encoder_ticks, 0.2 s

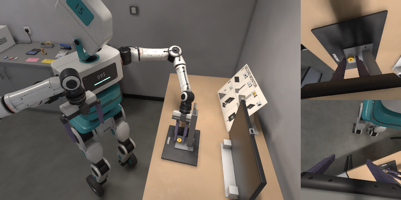R joints 129 55 -97 121 -57 101 -113, 330 -220 341, 0 0 -100, 0 100 0, 128. L joints 87 54 -115 91 114 -36 -46, 524 203 40, 22 -50 -84, 92 40 0, 37. Torso joints 388. Base. Camera 911 -429 965, -53 55 -65, 73 68 -2
3520,2674,950,3420,1396,3192,767,128,3041,2661,737,3085,3345,1642,1522,37,388,0,0,2048

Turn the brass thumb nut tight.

3520,2674,950,3420,1397,3192,767,128,3057,2665,715,3108,3308,1672,1596,37,388,0,0,2048
